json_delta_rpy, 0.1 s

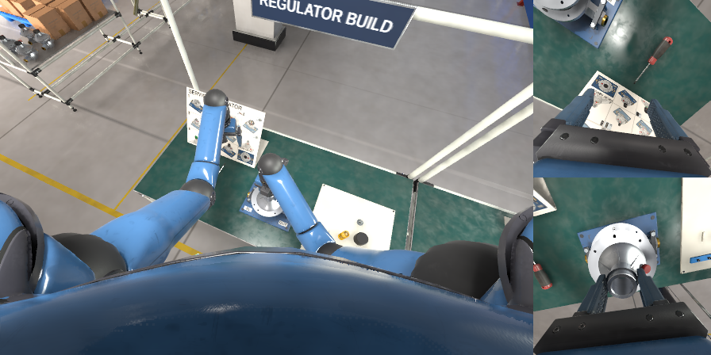R 405 -3 182, 0 0 -100, -43 -90 0, 52. L 613 176 236, 0 0 -100, 0 100 0, 94. Base. Camera 93 1 942, 45 1 -89, 2 -100 0

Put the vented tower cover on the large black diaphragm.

{"right": {"position": {"x": 2.8, "y": -1.0, "z": -3.9}, "grip": 0.44}}
